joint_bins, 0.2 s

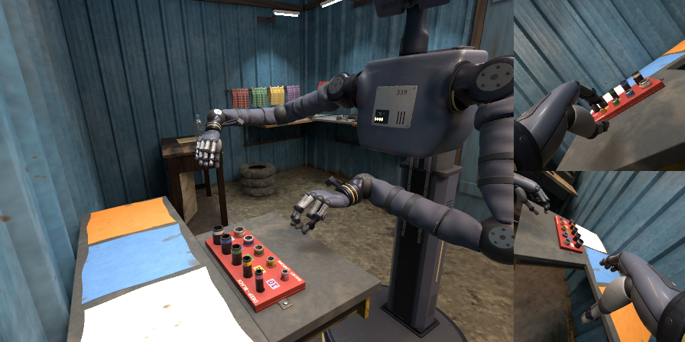R joints 24 70 -19 84 121 -64 -65, 528 -407 952, 20 28 -94, 53 77 34, 96, tips 15 -12 123, 21 106 124, 4 106 125, -13 107 122, -28 104 102. L joints 26 21 -81 117 -52 -86 81, 455 4 862, 70 0 -71, -71 0 -70, 23, tips 15 -28 125, 24 -65 126, 7 -65 125, -10 -40 66, -21 -39 59. Torso joints 680. Base. Camera 851 501 1207, -46 -84 -29, -87 50 -5

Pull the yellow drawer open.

121 133 132 133 133 131 127 255 128 128 128 128 128 128 128 128 128 128 128 128 128 128 128 127 128 127 130 125 126 127 60 128 128 128 128 128 128 128 128 128 128 128 128 128 128 128 128 114 128 128
